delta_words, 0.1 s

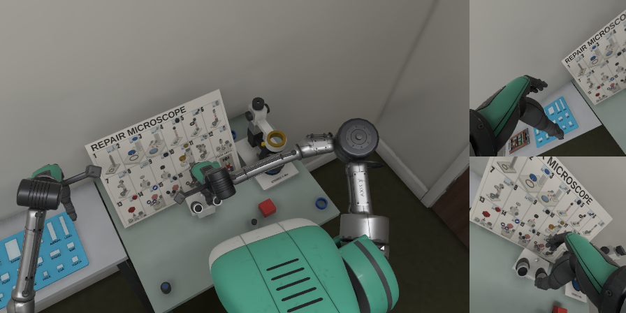R -72 1077 580, 0 100 0, -42 0 91, 73, tips 15 3 124, 24 91 125, 6 91 125, -10 40 66, -21 39 59. L -380 888 458, 0 100 0, 48 0 -88, 96, tips 15 12 123, 21 -106 124, 4 -106 125, -13 -107 122, -28 -104 102. Base. Camera 1229, 2 84 54, 100 -2 0

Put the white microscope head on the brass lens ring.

R down 4 open 1t500500500i501500501m500500500r500500499l500500500 L right 0 B500500500
